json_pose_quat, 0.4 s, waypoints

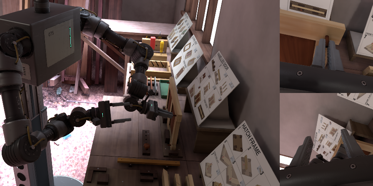R 501 -69 338, 87 48 10, 30 -36 -88, 56. L 639 161 227, 90 34 -26, 35 -94 0, 6. Base. Camera 878 -1045 1015, -28 83 -49, 93 36 7
{"right": {"position": [0.501, -0.069, 0.338], "rotation": [0.531, -0.640, 0.195, -0.520], "gripper": 0.056}, "left": {"position": [0.639, 0.161, 0.227], "rotation": [0.110, -0.780, -0.142, -0.600], "gripper": 0.006}, "base": [0.000, 0.000, 0.000]}

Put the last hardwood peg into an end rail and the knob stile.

{"left": {"position": [0.658, 0.168, 0.227], "rotation": [0.108, -0.793, -0.144, -0.582], "gripper": 0.000}}
